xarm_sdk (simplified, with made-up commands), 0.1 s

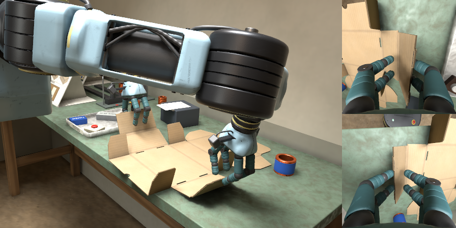R 473 -235 78, 0 26 -97, 0 97 26, 19, tips 19 -18 131, 19 18 131, -19 17 131, -19 -18 131. L 471 189 78, 0 -26 -97, 0 97 -26, 20, tips 18 18 131, 19 -18 131, -19 -18 131, -19 18 131. Base. Camera -54 -715 454, 56 76 -32, 81 -58 4
right.set_servo_cartesian([472.6, -235.0, 77.8, 165.2, -0.1, -179.7])
right.set_gripper_position(148)
right.move_thumb(18.5, -17.7, 131.0)
right.move_index(18.6, 18.0, 130.7)
right.move_middle(-18.6, 17.4, 130.6)
right.move_ring(-18.6, -18.2, 131.3)
left.set_servo_cartesian([470.9, 188.5, 77.9, -165.0, 0.1, -179.8])
left.set_gripper_position(153)
left.move_thumb(18.4, 18.3, 130.9)
left.move_index(18.6, -18.0, 131.0)
left.move_middle(-18.6, -18.0, 131.0)
left.move_ring(-18.6, 18.4, 131.1)
base.move(0.0, 0.0, 0.0)

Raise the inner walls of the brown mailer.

right.set_servo_cartesian([472.6, -226.1, 73.2, 165.2, -0.1, -179.8])
right.set_gripper_position(146)
right.move_thumb(18.5, -17.5, 130.4)
right.move_index(18.6, 18.5, 130.6)
right.move_middle(-18.6, 17.7, 130.7)
right.move_ring(-18.6, -17.3, 131.3)
left.set_servo_cartesian([470.9, 185.4, 73.3, -165.0, 0.1, -179.8])
left.set_gripper_position(150)
left.move_thumb(18.4, 17.4, 130.9)
left.move_index(18.6, -18.3, 131.1)
left.move_middle(-18.6, -18.3, 131.1)
left.move_ring(-18.6, 17.3, 130.5)
base.move(0.0, 0.1, 0.0)
